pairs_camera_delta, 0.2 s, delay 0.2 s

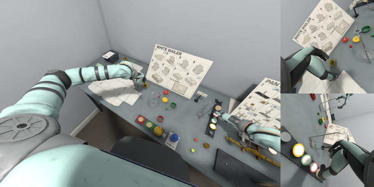R 496 145 590, 27 11 96, -69 -67 27, 30, tips 13 10 91, 13 69 92, 5 36 62. L 3 -67 659, 2 57 82, -69 59 -40, 53, tips 13 -6 104, 17 -72 105, 3 -72 105. Base. Head 17 52. Camera 657, -2 -58 -82

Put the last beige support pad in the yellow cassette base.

R: position x=+52 y=-38 z=+60 rotation rx=+6.0 ry=+1.6 rz=-8.5 grip=+1 thumb thumb_x=+0 thumb_y=+0 thumb_z=+0 index index_x=+0 index_y=+0 index_z=+0 middle middle_x=+0 middle_y=+0 middle_z=+0 | L: position x=+0 y=+0 z=+0 grip=+1 thumb thumb_x=+0 thumb_y=+0 thumb_z=+0 index index_x=+0 index_y=+0 index_z=+0 middle middle_x=+0 middle_y=+0 middle_z=+0 | base forward=+0 left=+0 turn_left=+0.0
